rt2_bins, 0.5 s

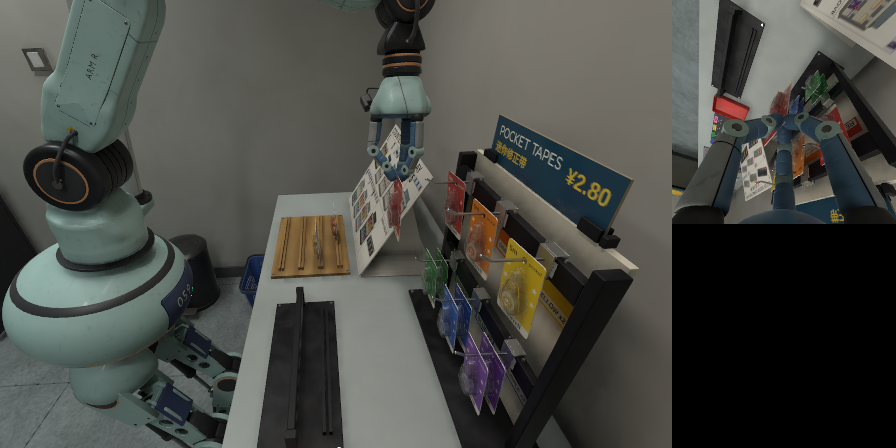R 528 -57 313, -1 -21 -98, 100 -2 0, 0, tips 0 -9 146, 6 4 145, -5 3 146. Base. Camera 400 -563 530, 3 85 -53, 100 -5 -2

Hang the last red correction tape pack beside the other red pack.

0 147 128 134 127 135 128 247 128 128 128 128 128 128 128 128 128 128 128 128
